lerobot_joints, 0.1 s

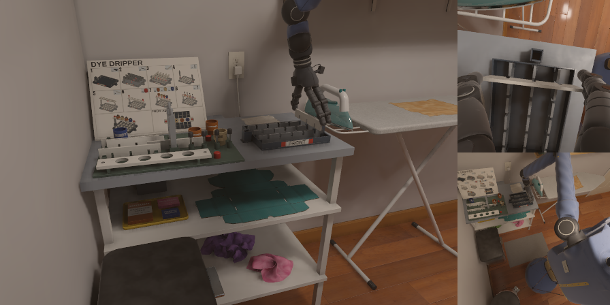R joints 60 118 -118 91 -48 7 -25, -70 -959 85, -25 2 -97, 2 100 1, 152, tips 0 -101 171, 15 89 178, -15 103 172. Torso joints 922. Base. Camera 619 -34 402, -34 -86 -39, -93 37 0
{"j1.pos": 59.6, "j2.pos": 118.2, "j3.pos": -118.5, "j4.pos": 91.1, "j5.pos": -47.8, "j6.pos": 7.3, "j7.pos": -25.4, "grip.pos": 100, "thumb_x.pos": 0.0, "thumb_y.pos": -100.7, "thumb_z.pos": 171.3, "index_x.pos": 15.2, "index_y.pos": 88.6, "index_z.pos": 178.1, "middle_x.pos": -15.2, "middle_y.pos": 102.7, "middle_z.pos": 171.7, "t1.pos": 921.6, "forward.pos": 0.0, "left.pos": 0.0, "turn_left.pos": 0.0}

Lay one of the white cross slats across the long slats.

{"j1.pos": 59.7, "j2.pos": 118.1, "j3.pos": -118.7, "j4.pos": 91.1, "j5.pos": -47.6, "j6.pos": 7.2, "j7.pos": -25.3, "grip.pos": 100, "thumb_x.pos": 0.0, "thumb_y.pos": -97.8, "thumb_z.pos": 173.3, "index_x.pos": 15.2, "index_y.pos": 92.6, "index_z.pos": 176.1, "middle_x.pos": -15.2, "middle_y.pos": 92.6, "middle_z.pos": 176.7, "t1.pos": 921.6, "forward.pos": 0.0, "left.pos": 0.0, "turn_left.pos": 0.0}
